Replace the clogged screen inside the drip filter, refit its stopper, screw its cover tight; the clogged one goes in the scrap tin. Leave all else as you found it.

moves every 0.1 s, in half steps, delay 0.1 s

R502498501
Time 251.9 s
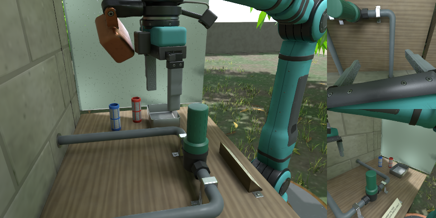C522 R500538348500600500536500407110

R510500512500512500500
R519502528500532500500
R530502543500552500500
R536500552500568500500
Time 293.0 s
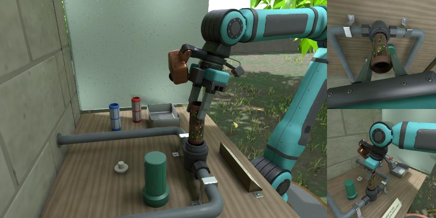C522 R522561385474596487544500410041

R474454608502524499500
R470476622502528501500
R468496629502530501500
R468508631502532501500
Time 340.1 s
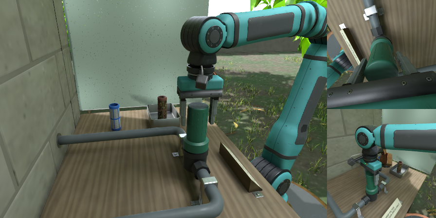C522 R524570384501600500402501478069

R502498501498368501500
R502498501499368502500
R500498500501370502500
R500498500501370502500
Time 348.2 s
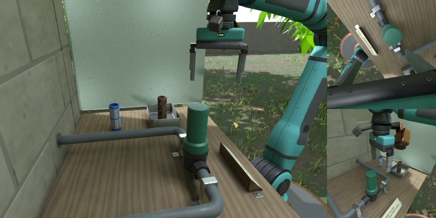C522 R535541390500600500401500512110

done
